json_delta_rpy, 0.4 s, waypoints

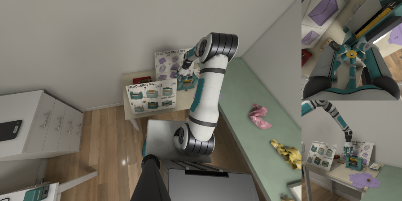R 640 -60 146, 0 0 -100, -99 -13 0, 21, tips 0 -18 145, 17 -6 145, 13 12 145, -8 17 145, -19 -1 145. Base. Camera 6 190 921, 44 3 -90, 6 -100 0

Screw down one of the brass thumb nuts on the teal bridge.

{"arm": {"position": {"x": 1.0, "y": -0.3, "z": 2.7}, "rotation": {"roll": 0.0, "pitch": -0.1, "yaw": -0.1}, "grip": 0.15, "thumb": {"thumb_x": 0.0, "thumb_y": -1.7, "thumb_z": 0.1}, "index": {"index_x": 2.1, "index_y": -1.9, "index_z": 0.5}, "middle": {"middle_x": 1.4, "middle_y": 0.9, "middle_z": -0.5}, "ring": {"ring_x": 0.0, "ring_y": 1.0, "ring_z": 0.0}, "little": {"little_x": -2.0, "little_y": -1.0, "little_z": 0.6}}, "base": {"forward": -0.1, "left": -0.2, "turn_left": 0.0}}
